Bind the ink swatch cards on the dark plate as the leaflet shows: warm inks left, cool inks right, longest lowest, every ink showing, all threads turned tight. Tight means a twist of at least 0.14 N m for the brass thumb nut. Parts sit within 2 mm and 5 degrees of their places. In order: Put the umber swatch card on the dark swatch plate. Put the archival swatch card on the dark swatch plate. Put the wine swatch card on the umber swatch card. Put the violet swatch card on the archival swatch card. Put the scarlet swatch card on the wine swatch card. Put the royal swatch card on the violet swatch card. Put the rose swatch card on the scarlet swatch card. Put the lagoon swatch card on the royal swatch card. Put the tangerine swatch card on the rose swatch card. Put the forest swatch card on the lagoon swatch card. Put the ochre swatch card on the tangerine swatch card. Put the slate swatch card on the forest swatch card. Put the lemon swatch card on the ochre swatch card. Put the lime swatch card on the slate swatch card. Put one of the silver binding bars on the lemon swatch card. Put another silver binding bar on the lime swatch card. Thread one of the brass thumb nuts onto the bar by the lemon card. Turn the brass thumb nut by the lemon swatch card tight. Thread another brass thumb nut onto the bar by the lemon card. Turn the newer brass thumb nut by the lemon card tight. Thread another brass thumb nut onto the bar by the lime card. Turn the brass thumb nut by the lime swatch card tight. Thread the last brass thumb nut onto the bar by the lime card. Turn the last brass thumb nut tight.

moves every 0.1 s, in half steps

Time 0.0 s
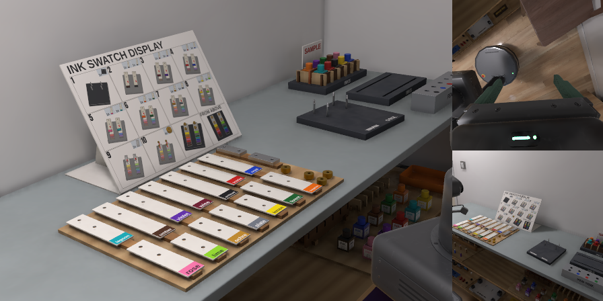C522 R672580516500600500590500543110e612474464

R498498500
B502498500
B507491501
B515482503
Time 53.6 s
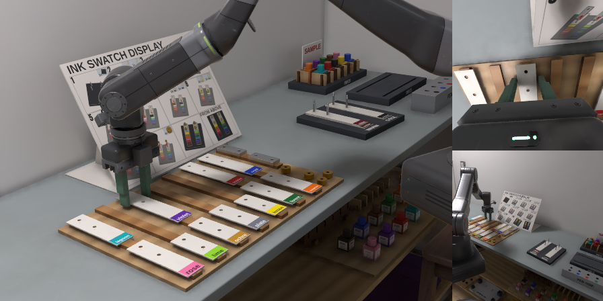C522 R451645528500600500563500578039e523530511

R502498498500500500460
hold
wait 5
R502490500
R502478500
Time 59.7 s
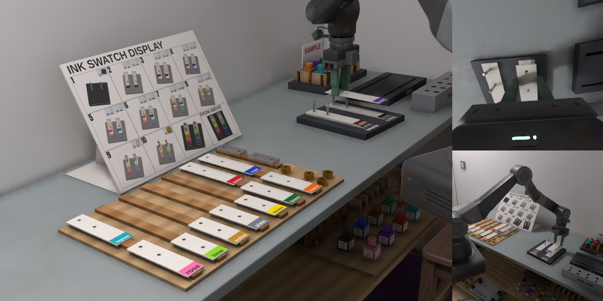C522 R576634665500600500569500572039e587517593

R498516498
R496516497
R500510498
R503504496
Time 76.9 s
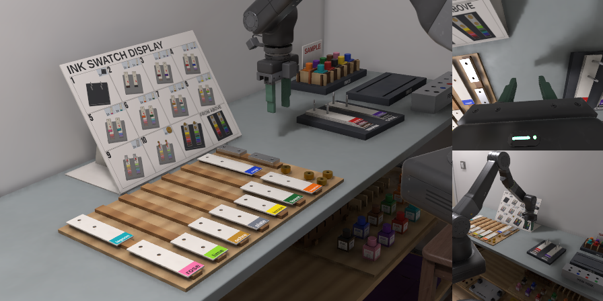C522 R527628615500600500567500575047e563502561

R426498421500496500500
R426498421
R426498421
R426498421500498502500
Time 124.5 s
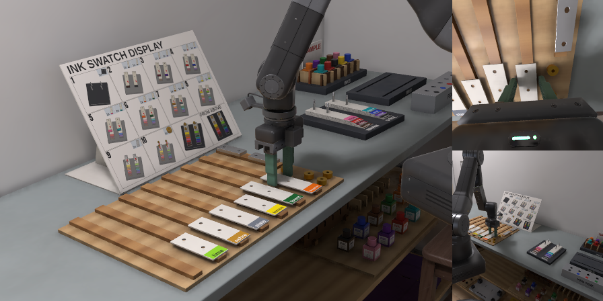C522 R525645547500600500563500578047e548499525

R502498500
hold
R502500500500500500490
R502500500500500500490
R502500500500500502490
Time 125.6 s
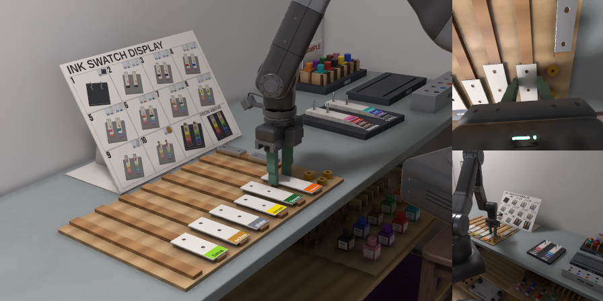C522 R525644547500600500563500578039e548499526

R502478500
R503456505
R506438513
R514434535
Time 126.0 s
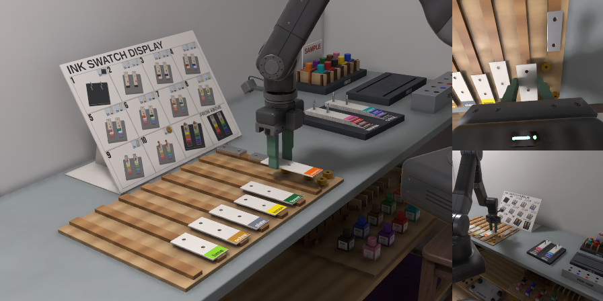C522 R526634549499600500563500578039e555492525

R524444557500502498500
R531468581
R534488598500502500500
R537496607500504500500
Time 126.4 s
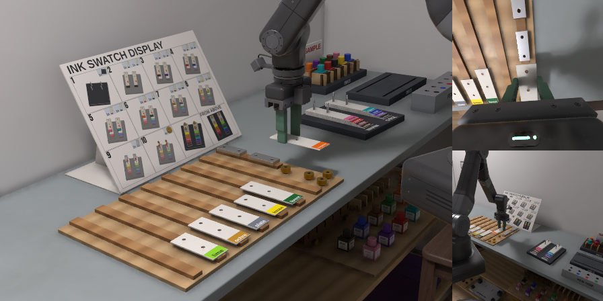C522 R531628564500600499564501577039e563488534

R538498609
R539500607502502500500
R539500607502502500500
R539498607
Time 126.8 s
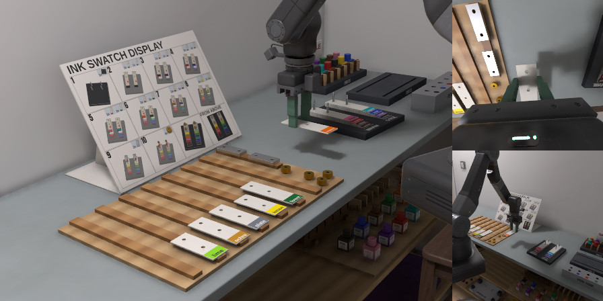C522 R540628591500600499565501576039e568491548

R539500607502502498500
R539500607502504498500
R537498607
R537498607502502500500
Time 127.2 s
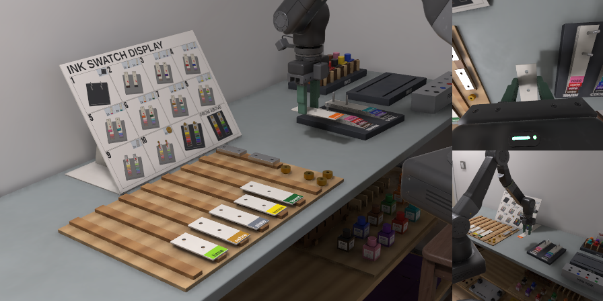C522 R547628611500600500567500574039e572495562

R539500605500504500500
R539498605
R537498605502502500500
R533502596502502500500
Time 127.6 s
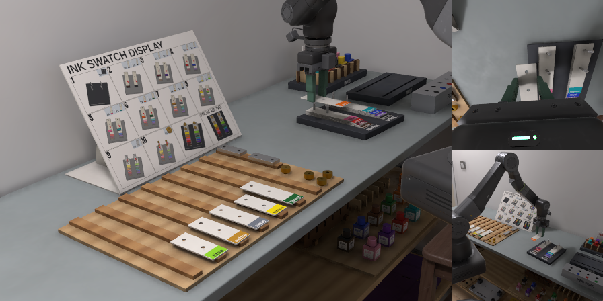C522 R557628637500600500568500573039e577502574

R529508583
R522514557
R512518533502502500500
R504516513
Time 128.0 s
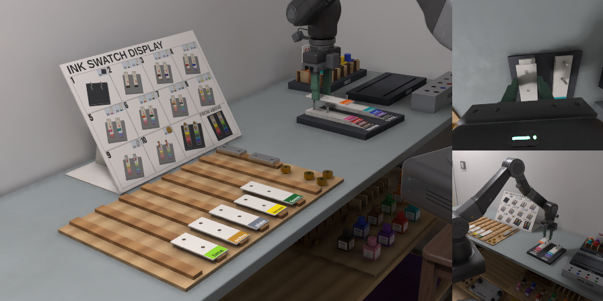C522 R560632648500600500569500572039e579509583

R502510502
hold
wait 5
R498498498
hold
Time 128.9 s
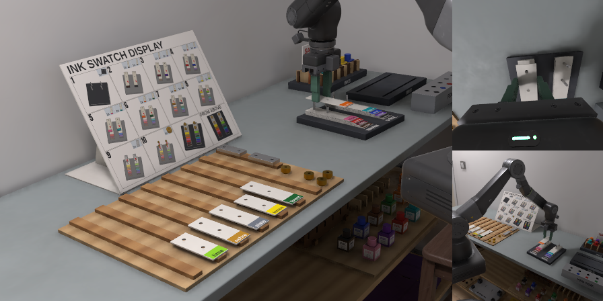C522 R560633648500600500569500572039e579510584

hold
hold
R502502498
R502506498
R500510498
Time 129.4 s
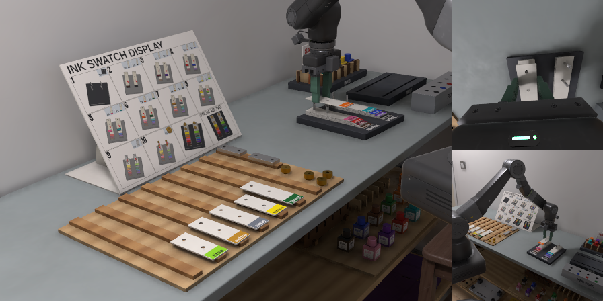C522 R560633648500600500569500572039e579510584

R500512498
R502514498
R504514499
R502510498
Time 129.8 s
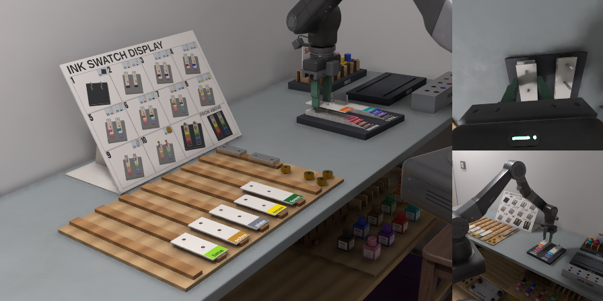C522 R560636648500600500569500572039e578512585

R498504498
R496504497
R494504499
R496506499
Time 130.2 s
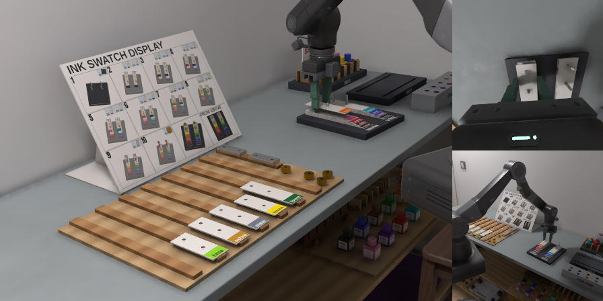C522 R560637648500600500569500572039e578513585

R498504498
hold
hold
hold
R500502498
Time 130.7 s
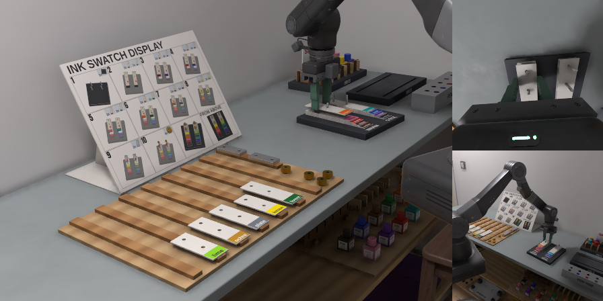C522 R560638648500600500569500572039e577513585

R502506498
R502510498
R502510498
R500506498
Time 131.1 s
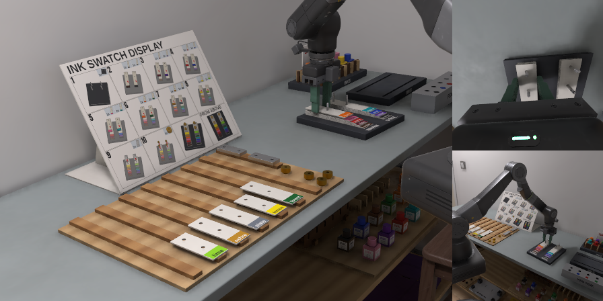C522 R560640648500600500569500572039e577514586

R500502498500500500510
R500500498500500500508
hold
hold
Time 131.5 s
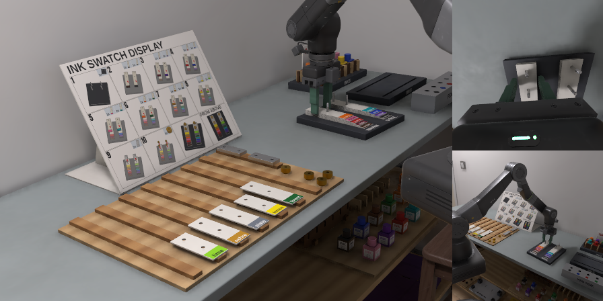C522 R560641648500600500569500572049e577515586

hold
hold
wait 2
R502490498
R500476498
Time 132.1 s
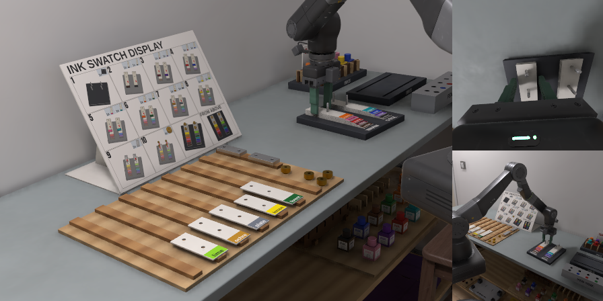C522 R560640648500600500569500572047e577514586

R500456498
R497442493
R493450474
R482466454500498500500
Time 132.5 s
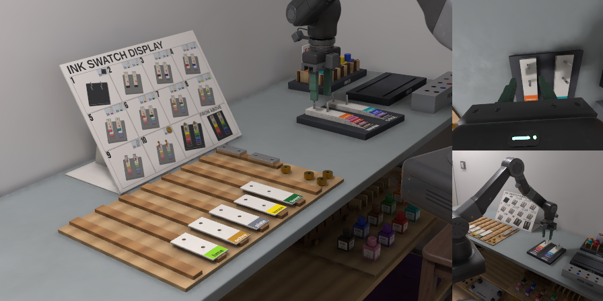C522 R560630646500600500569500572047e579508581

R471484429
R464494410
R461498397500498500500
R459498394
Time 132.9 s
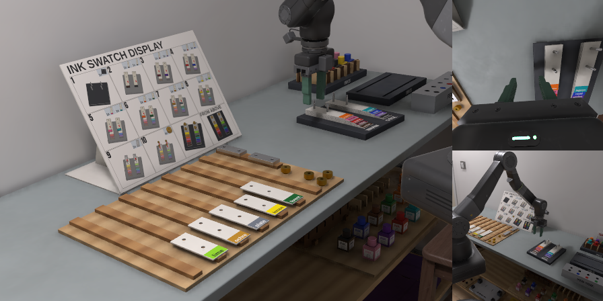C522 R552628628500600501568500573047e575500571

R458498392498498500500
R459498392498496500500
R459500392
R459498394
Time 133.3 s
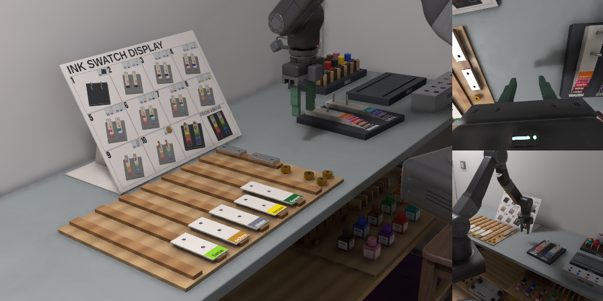C522 R544628608500600500567500574047e570495558

R459498394500498500500
R459498394
R459500392498498502500
R459498394498496502500
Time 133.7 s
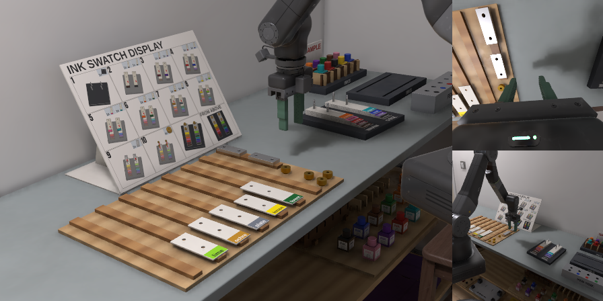C522 R533628582500600500566500575047e565491544

R459498394
R459500394500498500500
R459500394
R459498394498498502500
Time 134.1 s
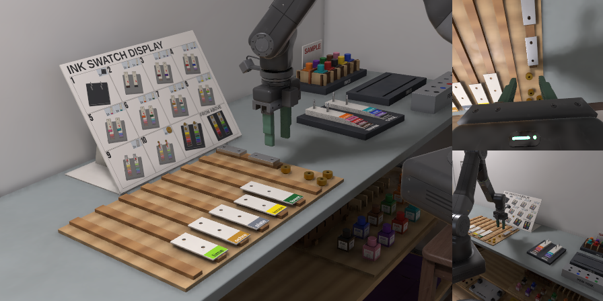C522 R524628559500600501565499576047e560490530

R461498397498496502500
R464504403
R470518423
R478534445
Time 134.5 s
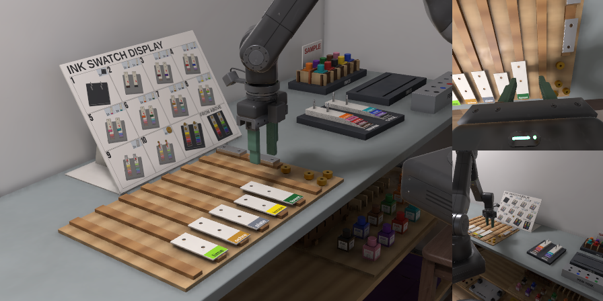C522 R516630539500600500563500577047e556491518

R490546469
R496548489
R500536498
R502520500
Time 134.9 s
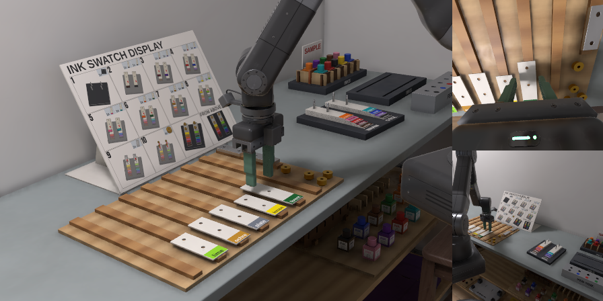C522 R514640535500600500563500577047e548497516

R502508500
hold
hold
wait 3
R504498501
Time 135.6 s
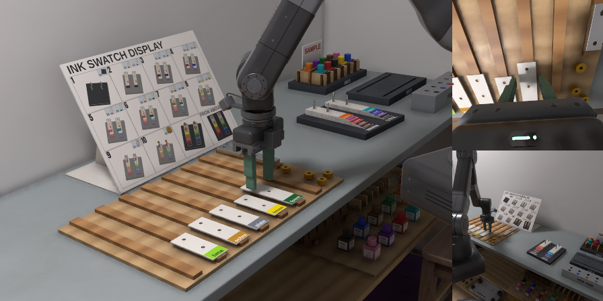C522 R514641535500600500563500577047e547498516

hold
hold
hold
R502502500
R502508500
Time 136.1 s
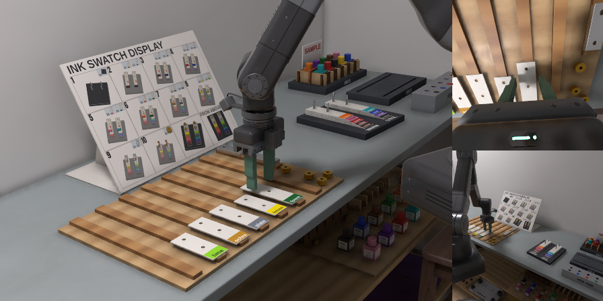C522 R514641535500600500563500577047e547498516

R500514502
R500516502
R502512500
R502508498
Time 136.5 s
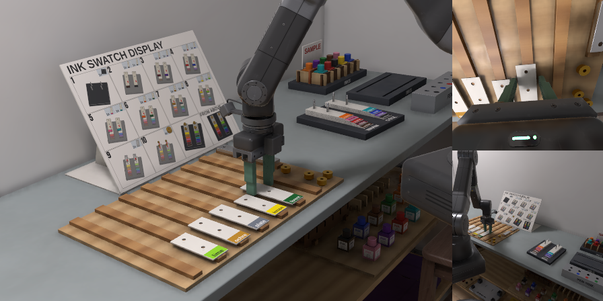C522 R514644536500600500563500577047e545500517

hold
R502500500
R502498500500500500460
R502498500500500500460
R502498500500500500460
hold
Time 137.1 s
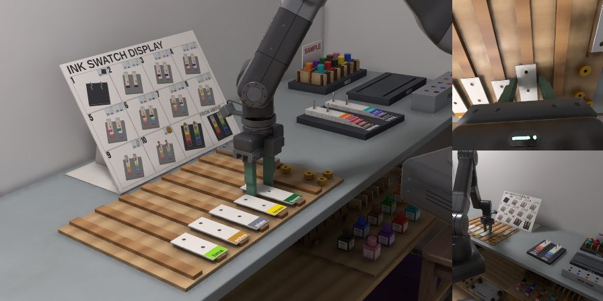C522 R514645535500600500563500577047e545501517

R502498500500500500460
R502500500500500500490
R502500498500500500490
R502498498500500500490
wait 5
R502490500
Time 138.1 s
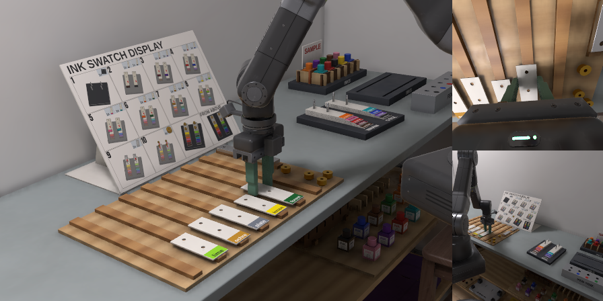C522 R514645535500600500563500577039e545500517

R502478502
R503456505
R508440512
R518436532
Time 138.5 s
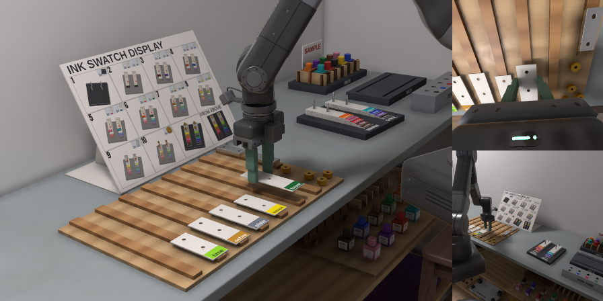C522 R515636537500600500563500577039e551495517

R528444554
R538466579500502500500
R545486594
R548496601
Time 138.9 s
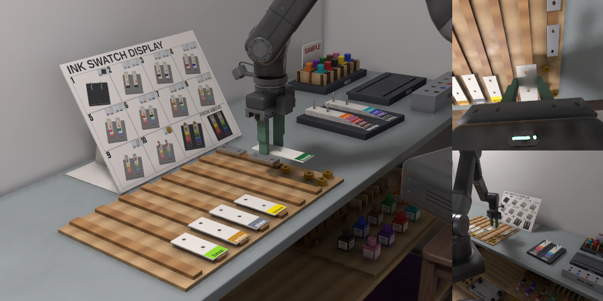C522 R522628552500600499564501577039e560489526

R550498601502502500500
R550500601
R551500604502502498500
R551500604
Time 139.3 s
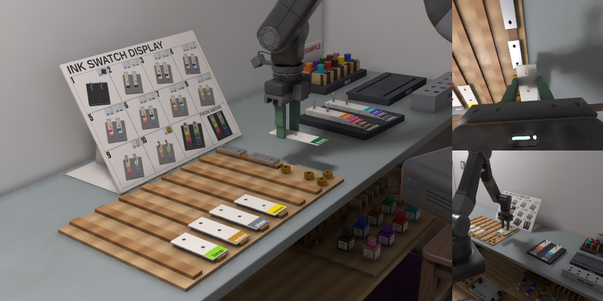C522 R533628574500600500565500576039e564490540

R549498603502502500500
R550498601500504500500
R550500601
R550500601
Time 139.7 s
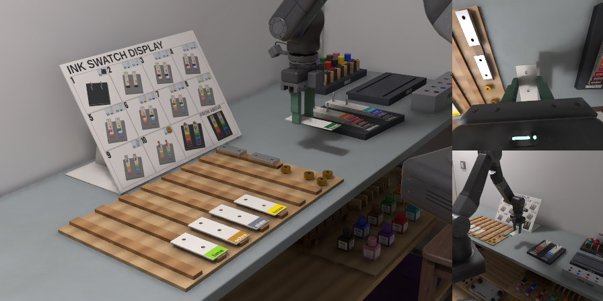C522 R543628596500600499566501575039e570492553

R550498601502502500500
R550498601
R548498601502502498500
R548500601502502498500
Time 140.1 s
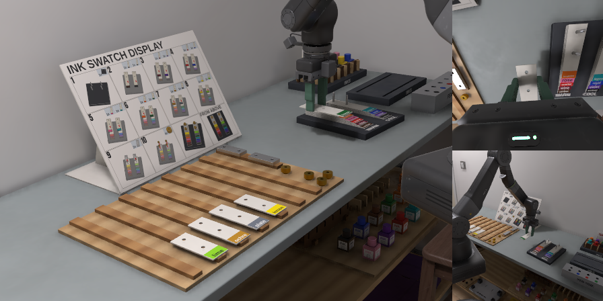C522 R554628619500600499567500574039e576496566

R548500601
R550498601500502500500
R550498601
R548498599502502500500
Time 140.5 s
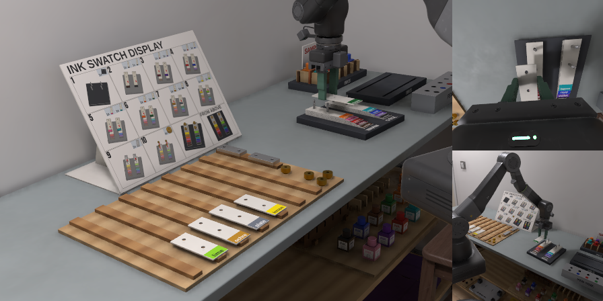C522 R565628641500600499568501573039e582503579

R546500598502504500500
R544502590
R538508579
R526514554
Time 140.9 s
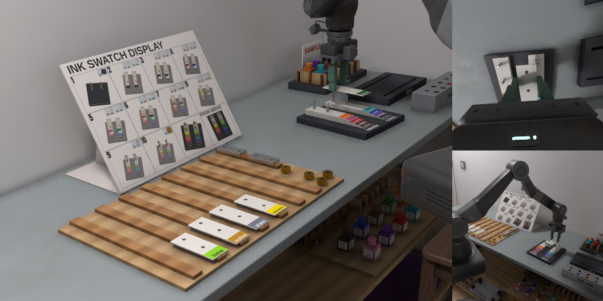C522 R573629659500600500569501572039e587512589

R515518529
R506516511
R502510502
hold
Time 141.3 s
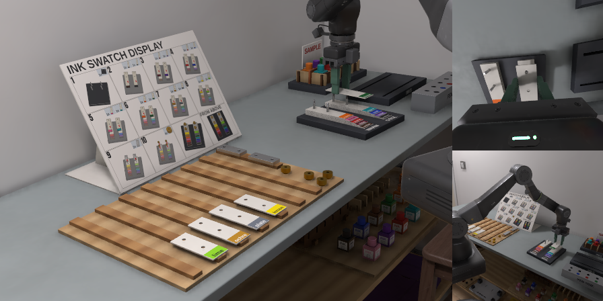C522 R576633665500600500569500572039e588516593

hold
R500498498
hold
hold
hold
R498498498
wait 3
R501500496
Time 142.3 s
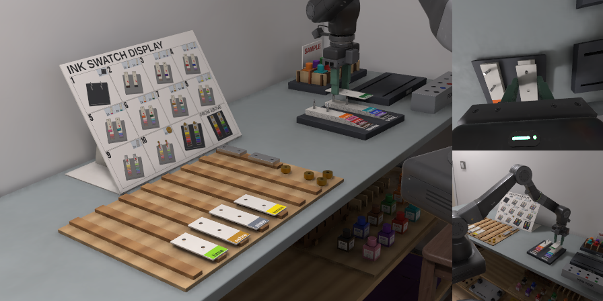C522 R576633665500600500569500572039e587516593

R501502496
R500508498
R500514498
R498516498
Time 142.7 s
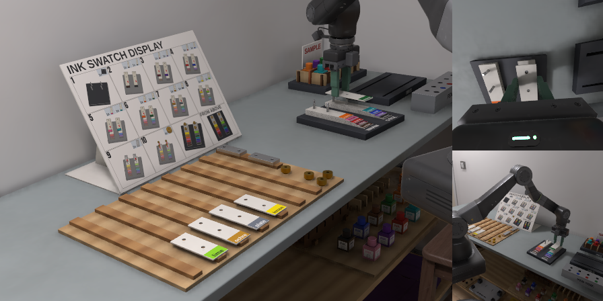C522 R576635664500600500569500572039e587517593

R498514498
R500508498
R502504498
R504502499
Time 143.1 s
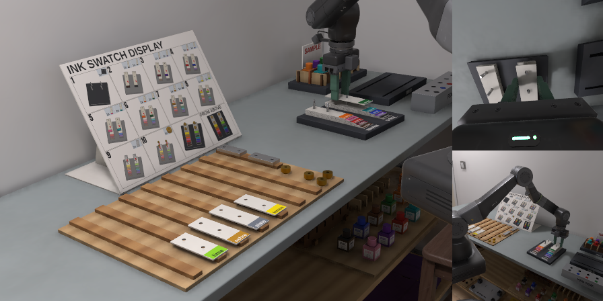C522 R576637664500600500569500572039e587518594

hold
R504502499
R503504496
hold
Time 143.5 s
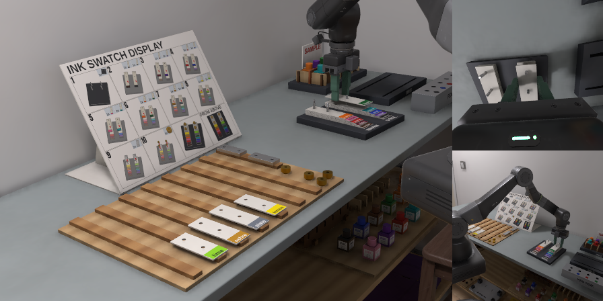C522 R576637665499600500569500572039e587519594

hold
hold
R500502498
R498506498
R498510498
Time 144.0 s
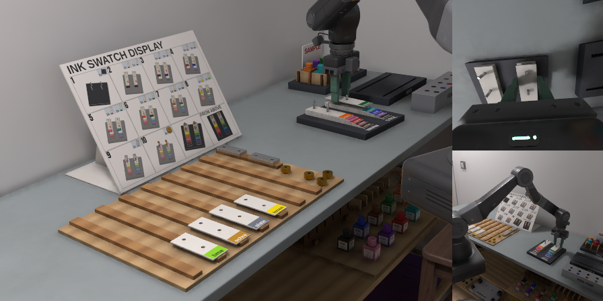C522 R576639665500600500569500572039e587520595

R500510498
R500508498
R500504498500502500510
R500502498500502500508
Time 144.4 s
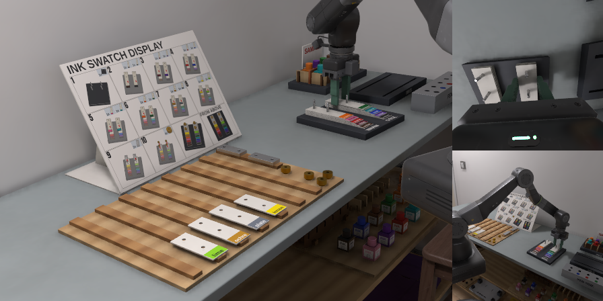C522 R576641664500600500570500572039e586521595

hold
R500498498
hold
hold
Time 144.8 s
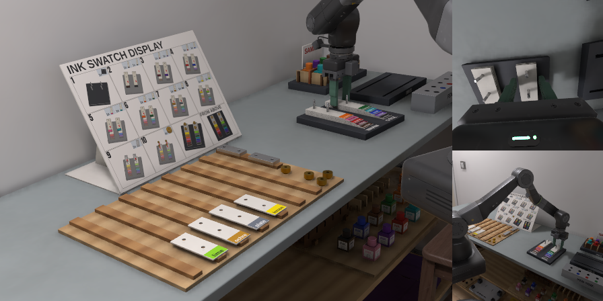C522 R576641664500600500570500571047e586521595

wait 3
R500490498
R500478498
R500458498
R497442493
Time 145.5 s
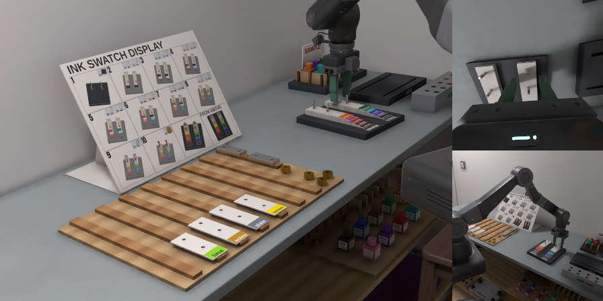C522 R576636664500600500570500571047e587518594

R490448478
R481464460500498500500
R469482437
R459492417
